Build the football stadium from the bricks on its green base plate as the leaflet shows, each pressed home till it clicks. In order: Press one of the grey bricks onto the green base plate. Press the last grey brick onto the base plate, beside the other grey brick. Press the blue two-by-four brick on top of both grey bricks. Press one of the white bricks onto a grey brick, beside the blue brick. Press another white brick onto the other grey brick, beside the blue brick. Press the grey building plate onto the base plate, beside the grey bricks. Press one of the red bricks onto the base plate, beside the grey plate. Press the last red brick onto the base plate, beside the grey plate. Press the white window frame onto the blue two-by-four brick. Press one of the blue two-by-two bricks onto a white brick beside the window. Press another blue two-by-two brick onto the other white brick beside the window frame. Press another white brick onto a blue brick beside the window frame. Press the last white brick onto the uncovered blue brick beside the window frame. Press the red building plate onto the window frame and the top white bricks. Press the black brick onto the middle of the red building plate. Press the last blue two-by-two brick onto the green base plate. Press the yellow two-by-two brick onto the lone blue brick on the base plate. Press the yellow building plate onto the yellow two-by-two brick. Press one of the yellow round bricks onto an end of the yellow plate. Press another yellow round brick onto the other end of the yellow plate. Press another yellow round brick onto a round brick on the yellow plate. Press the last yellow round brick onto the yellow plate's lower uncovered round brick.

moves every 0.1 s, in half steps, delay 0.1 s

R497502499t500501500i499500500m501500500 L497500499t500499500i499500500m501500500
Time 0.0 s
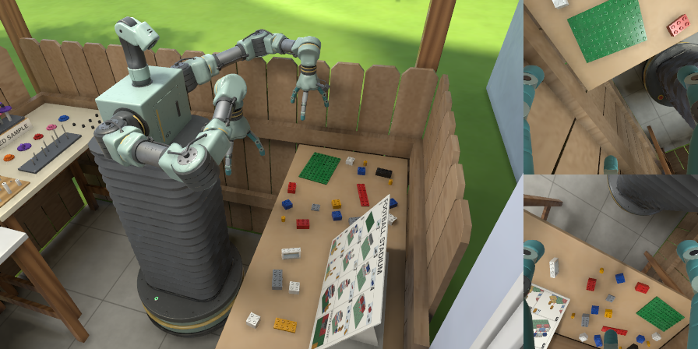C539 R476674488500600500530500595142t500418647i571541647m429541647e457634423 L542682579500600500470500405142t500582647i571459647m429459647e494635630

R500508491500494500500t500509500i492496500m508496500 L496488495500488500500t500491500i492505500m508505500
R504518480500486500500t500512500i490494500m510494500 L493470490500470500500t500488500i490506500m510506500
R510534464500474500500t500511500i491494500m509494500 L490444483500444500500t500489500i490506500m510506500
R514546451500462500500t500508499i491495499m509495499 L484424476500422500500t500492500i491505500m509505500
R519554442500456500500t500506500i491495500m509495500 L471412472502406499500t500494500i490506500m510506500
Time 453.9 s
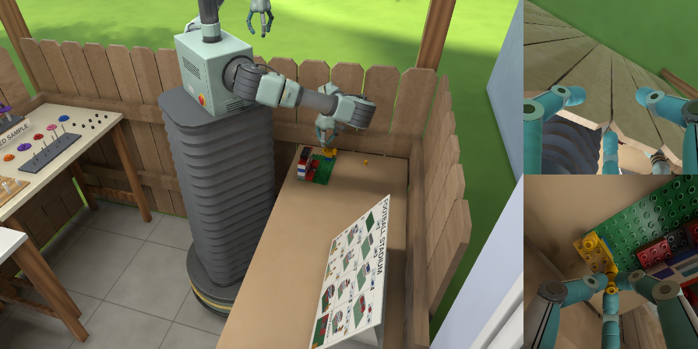C539 R562728579500600500401500483010t500488646i511507646m488507646e576653512 L497633664500600500574500567060t500538646i533481647m467481647e441603696

R496502502
R495502498
R494502496m515492491
R495502494
R497504495
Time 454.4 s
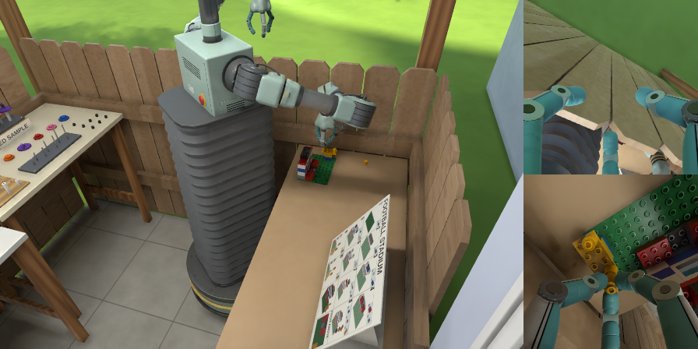C539 R562728579500600500401500483010t500488646i511507646m488507646e576653512 L497633664500600500574500567060t500538646i533481647m467481647e441603696

R501504497
hold
R502506499
hold
hold
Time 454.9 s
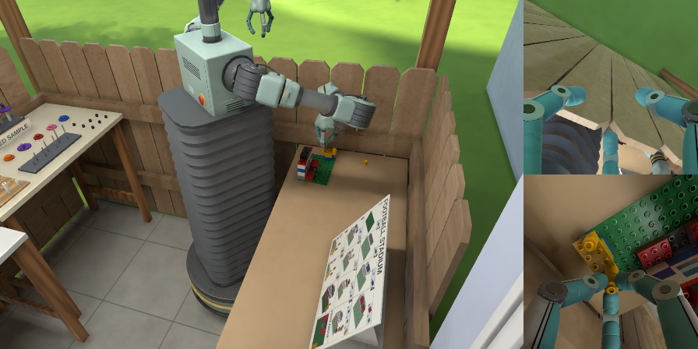C539 R562728579499600500401500483010t500488646i511507646m488507646e576653512 L496633664500600500574500567060t500538646i533481647m467481647e441603696

R499504498
hold
hold
R499506498
R499510498
hold
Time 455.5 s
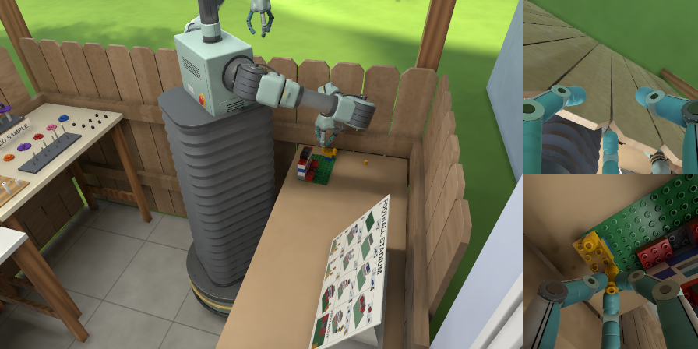C539 R562728579499600500401499483010t500488646i511507646m488507646e576654512 L497633664500600500574500567060t500538646i533481647m467481647e441603696

hold
R501508497
hold
R501510497
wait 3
R499504498t500505498i492495496m508496496
Rt500499500i499500500m501500500
R499506498t500498500i501501500m499501500
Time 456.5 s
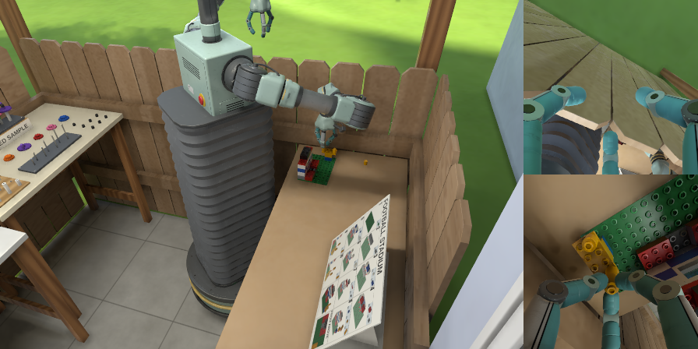C539 R562729579499600500401500483011t500488646i512507646m488507646e576654512 L497633664500600500574500567060t500538646i533481647m467481647e441603696

Rt500497500i502501500m498501500
Rt500497500i503501500m497501500
Rt500492500i507504500m493504500
Rt500488500i511506500m490506500
R498496496i509505500m492505500
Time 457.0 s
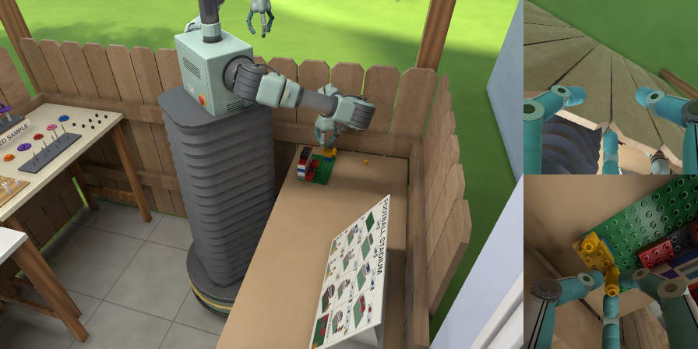C539 R562730579499600500401499483023t500481646i517510646m483510646e575654512 L497633664500600500574500567060t500538646i533481647m467481647e441603696

R498478496
R503458496
R517450494
R539460488m499500500
R576490477500498500500
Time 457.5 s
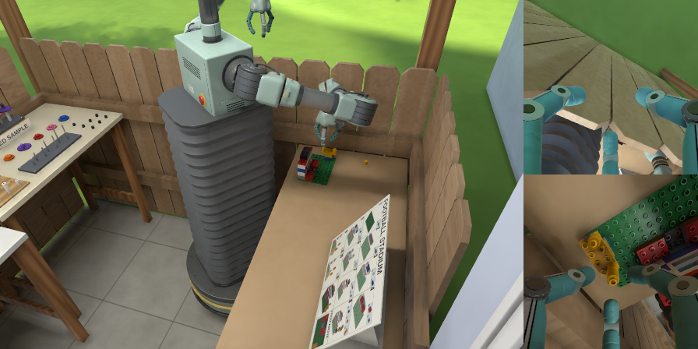C539 R563723579500600500401500483039t500473646i524514646m476514646e577651511 L497633664500600500574500567060t500538646i533481647m467481647e441603696

R609520468
R630546462499496498500
R636556459499494498500
R636560459499494498500
R629556460499494498500
